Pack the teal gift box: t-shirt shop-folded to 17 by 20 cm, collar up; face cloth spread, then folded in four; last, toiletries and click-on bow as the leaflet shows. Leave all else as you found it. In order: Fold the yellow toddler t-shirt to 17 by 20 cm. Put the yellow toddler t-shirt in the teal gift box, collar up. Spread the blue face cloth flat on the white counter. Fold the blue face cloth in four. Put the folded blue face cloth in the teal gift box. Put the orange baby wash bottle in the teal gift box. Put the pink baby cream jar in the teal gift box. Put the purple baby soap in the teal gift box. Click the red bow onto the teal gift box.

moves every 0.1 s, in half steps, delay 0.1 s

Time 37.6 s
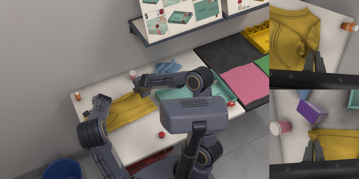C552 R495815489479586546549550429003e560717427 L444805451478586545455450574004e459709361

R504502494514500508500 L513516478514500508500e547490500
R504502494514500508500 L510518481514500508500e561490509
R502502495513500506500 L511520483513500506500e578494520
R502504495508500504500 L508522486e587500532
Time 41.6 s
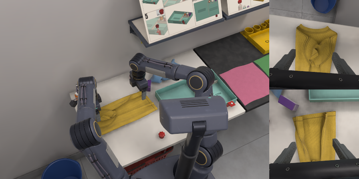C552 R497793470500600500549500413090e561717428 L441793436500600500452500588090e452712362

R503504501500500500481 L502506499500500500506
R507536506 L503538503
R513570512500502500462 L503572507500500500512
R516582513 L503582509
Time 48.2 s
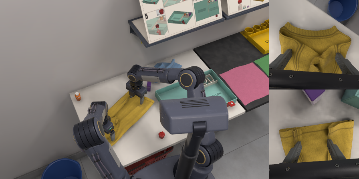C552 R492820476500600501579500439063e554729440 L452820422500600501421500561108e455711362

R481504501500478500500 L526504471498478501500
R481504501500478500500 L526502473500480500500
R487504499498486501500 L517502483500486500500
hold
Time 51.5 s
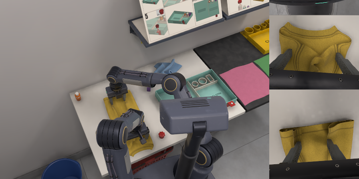C552 R466820474500600501593500536063e537743444 L492820411500600500407500463108e476705358

R492504495500488500500 L517502506500490500500
R496504495 L512504504500494500500
hold
L501502497
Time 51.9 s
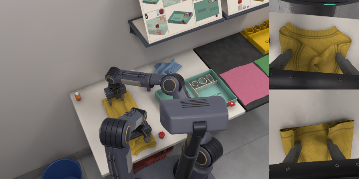C552 R465820473500600501590500543063e536744444 L495820412500600500410500457108e478705360

hold
R500502496 L501502497
R500492496 L501490497
R500480496 L501480497
R500472496 L501474497
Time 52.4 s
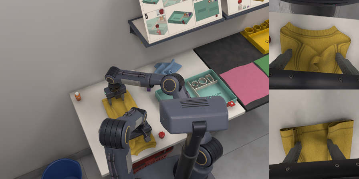C552 R465819473500600500590500543063e536744444 L495818412500600500410500457108e478705359

R501470497500502500496 L502474499500502500490
R506474498500512500497 L499478498500514500492
R513478495500524500494 L497482497500528500484
R524478489500530500500 L493484494500534500500
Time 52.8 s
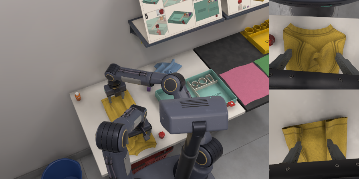C552 R465813472500600500593500537063e536742442 L495813412500600500407500464108e476704355

R535478485500530500500 L492484490500534500480
R544480481500530500497 L489484489500534500500
R547480478500530500494 L487486488500534500478
R550480475500532500500 L486486486500534500500
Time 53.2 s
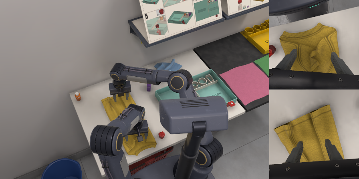C552 R473809469500600501599500515051e543735440 L493810410500600500401500490078e472704352

R553482472498530501497 L486488486500534500492
R555486469498530501500 L484490487500534500500
R549488467499530498497 L485492488500534500492
R542490463499530498500 L487494488500534500500
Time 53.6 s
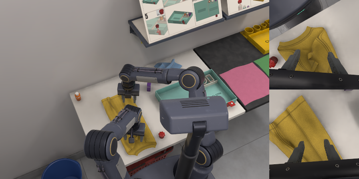C552 R485806463499600500600501491045e554726436 L489808407500600500401500516061e467704348

R537494461500530500500 L489496487500534500496
R533498458500530500500 L491498488501534502500
R530498455500530500497 L491498488501532502496
R529498453499532498500 L491500488500532500500
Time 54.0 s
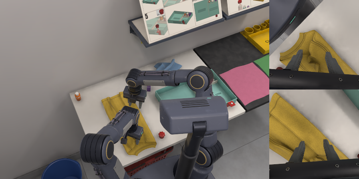C552 R492805455500600500595501468042e561719430 L487807405500600500409500541052e464704345

R530498448499532498500 L491500488500534500496
R533500445500532500500 L491500488500534500500
R532500443500532500496 L491500488500534500495
R532500441500532500500 L493500488500534500500
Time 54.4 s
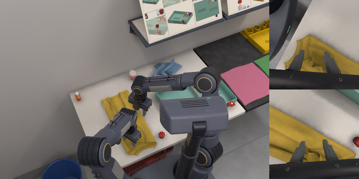C552 R499805443500600501584500446038e566714423 L485807403500600500422500563043e462705342

R532502441498532501500 L494500489500534500496
R532502441498532501500 L495500491500534500500
R532502441499532498497 L495502491500534500496
R528502443500532500500 L497502493500534500500
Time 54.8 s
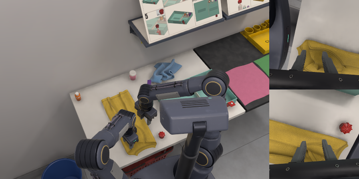C552 R506805431500600500569500427035e572710416 L483807401500600500441500581035e461705340

R528504445500530500500 L499502496500532500500
R525508448500524500500 L499504498501520502500
R522516449500520500500 L501510497
R519522448497518499500 L501514497
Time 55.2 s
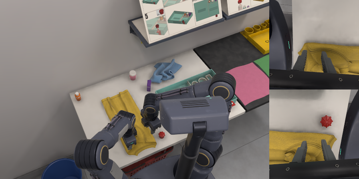C552 R511807419500600501552501414035e577707410 L483809400500600500457500590035e460705340

R517524453497518499500 L499516498
R510516471 L499510498
R504506488
L502500499
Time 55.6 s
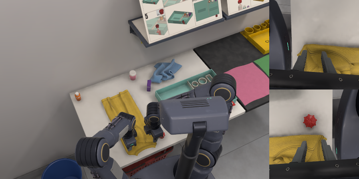C552 R514811412500600500543500410035e577707408 L483811400500600500457500590035e461705342

R500500500500500500500
R500502500 L502502499
R500514500 L502514499
R500526500 L499526498
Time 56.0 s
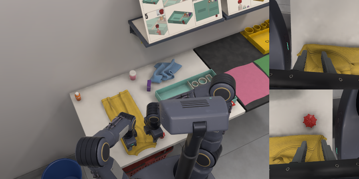C552 R514812412500600500543500410035e577707408 L483812400500600500457500590035e461705343

R500534500 L499534498
R500534500 L500532500
R499524498 L500524500
R499516498 L501516497
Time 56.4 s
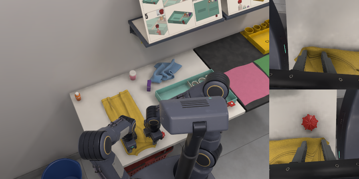C552 R514819412501600500543499410035e572708411 L483819400500600500457500590035e462705348

L501508497
R501506497500500500494 L501506497499500498494
R500506500
R501506502500500500490 L500506500500500500490
